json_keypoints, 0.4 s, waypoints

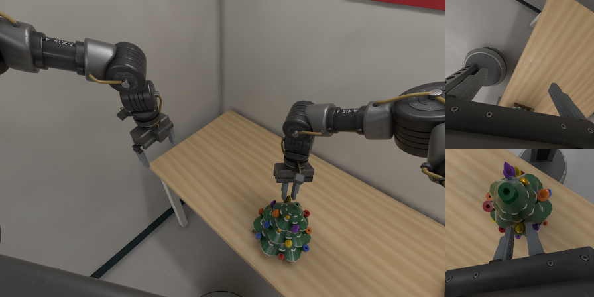R 492 -142 217, -33 -8 -94, -23 97 0, 22. L 501 300 338, 0 0 -100, 94 -34 0, 110. Base. Camera 128 16 813, 66 13 -74, 19 -98 0
{"right": {"points": [531.1, -132.2, 330.4, 496.7, -162.0, 217.4, 487.0, -121.3, 217.4]}, "left": {"points": [501.1, 300.3, 457.6, 562.1, 277.7, 337.6, 440.0, 322.3, 337.5]}, "base": [0.0, 0.0, 0.000]}

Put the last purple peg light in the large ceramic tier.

{"right": {"points": [545.0, -131.4, 350.2, 510.6, -161.1, 237.2, 501.0, -120.5, 237.1]}, "left": {"points": [500.9, 300.3, 457.6, 561.9, 277.7, 337.6, 439.8, 322.3, 337.5]}, "base": [0.1, 0.0, 0.000]}
